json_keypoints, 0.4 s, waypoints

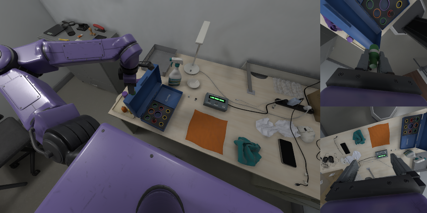R 428 -264 629, 0 0 -100, 0 100 0, 94. L 348 298 322, -9 16 -98, -85 -53 0, 29. Base. Head 25 62. Camera 108 27 752, 43 20 -88, 42 -91 0
{"right": {"points": [428.1, -264.1, 748.5, 428.2, -321.1, 628.5, 428.1, -207.1, 628.5]}, "left": {"points": [359.0, 278.9, 439.6, 326.9, 284.7, 321.6, 368.7, 310.7, 321.7]}, "base": [0.0, 0.0, 0.000], "head": [0.435, 1.082]}

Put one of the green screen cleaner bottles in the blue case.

{"right": {"points": [428.2, -264.3, 748.4, 428.3, -321.1, 628.4, 428.2, -207.1, 628.5]}, "left": {"points": [343.6, 209.9, 422.7, 317.4, 225.5, 304.5, 361.5, 235.4, 304.7]}}
